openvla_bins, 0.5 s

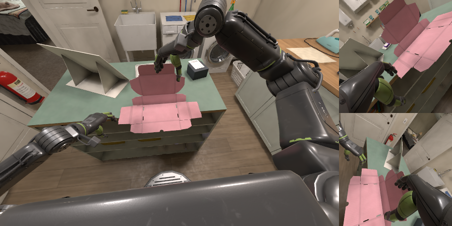R -6 -155 449, -3 56 83, -84 -47 28, 80, tips 15 -1 124, 21 95 125, 4 94 125, -12 95 122, -28 95 107. L -294 71 555, 4 42 90, -22 89 -41, 70, tips 15 -4 125, 24 -89 125, 6 -90 126, -10 -40 66, -21 -39 59. Base. Head -6 55. Camera 1403, 0 -58 -81

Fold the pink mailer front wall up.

128 125 133 127 128 128 213 128 128 128 128 128 128 128 128 128 128 128 128 128 128 128 128 125 132 127 128 128 186 128 128 128 128 128 128 128 128 128 128 128 128 128 128 128 131 128 128 128 128
